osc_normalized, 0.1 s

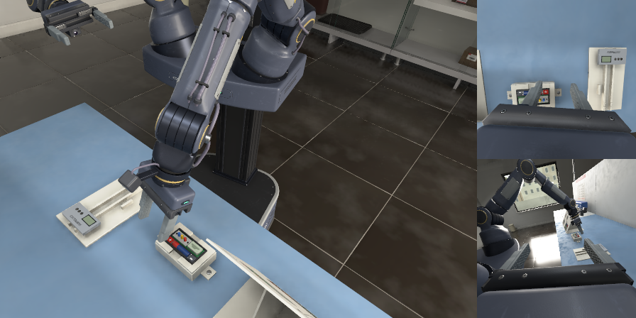R 325 -231 277, 29 95 -7, 95 -30 -11, 110. L 621 164 85, 24 -18 -96, -35 -93 9, 56. Base. Camera 947 460 636, -70 -28 -66, -43 90 7

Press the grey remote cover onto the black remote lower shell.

[0.000, 0.000, 0.000, 0.000, 0.000, 0.000, -1.00, 0.006, -0.135, -0.001, -0.055, -0.167, -0.004, -0.73, 0.000, 0.000, 0.000]
